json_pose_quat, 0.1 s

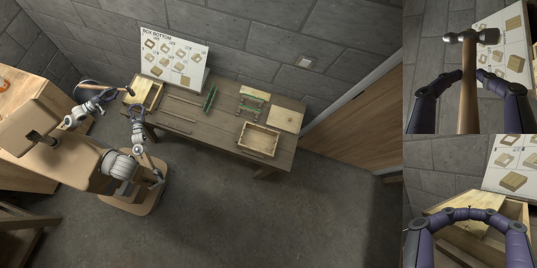R 430 -51 102, 87 50 0, 50 -87 0, 0, tips 0 -6 130, 0 5 130. L 408 6 269, 79 -60 13, 12 -5 -99, 15, tips 0 15 145, 0 -17 146. Base. Camera -14 -662 1385, 29 12 -95, 35 -94 -1
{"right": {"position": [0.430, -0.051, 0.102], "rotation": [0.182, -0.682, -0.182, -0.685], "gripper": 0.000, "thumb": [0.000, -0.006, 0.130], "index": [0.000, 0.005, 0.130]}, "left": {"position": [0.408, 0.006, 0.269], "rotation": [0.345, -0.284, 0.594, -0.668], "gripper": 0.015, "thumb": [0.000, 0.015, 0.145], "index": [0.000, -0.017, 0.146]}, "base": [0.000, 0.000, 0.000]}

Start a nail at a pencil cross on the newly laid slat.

{"right": {"position": [0.434, -0.044, 0.103], "rotation": [0.212, -0.674, -0.211, -0.676], "thumb": [0.000, -0.003, 0.128], "index": [0.000, 0.000, 0.127]}, "left": {"position": [0.408, 0.006, 0.270], "rotation": [0.345, -0.284, 0.593, -0.670], "gripper": 0.001, "thumb": [0.000, -0.011, 0.131], "index": [0.000, 0.021, 0.123]}}
